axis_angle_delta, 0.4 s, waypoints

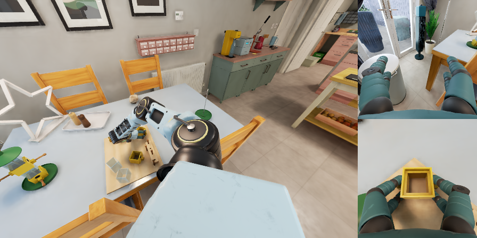R 486 -557 37, -5 -74 -67, -100 6 0, 51, tips 19 -33 131, 19 34 131, -19 34 131, -19 -33 131. L 488 431 171, 96 -9 -26, -9 -100 0, 112, tips 19 66 131, 19 -66 131, -19 -66 131, -19 66 131. Base. Head -75 43. Camera 74 -80 687, 18 -71 -68, -97 -25 0

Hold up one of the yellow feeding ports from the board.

right position: 0.0 0.0 1.5; gripper: 3.6; thumb: 0.0 2.1 -0.5; index: 0.0 -3.3 -1.0; middle: 0.0 -3.2 -1.0; ring: 0.0 3.2 -1.0
left position: 0.0 0.0 0.0; thumb: 0.0 0.0 0.0; ring: 0.0 0.0 0.0
base: 0.0 0.0 0.0
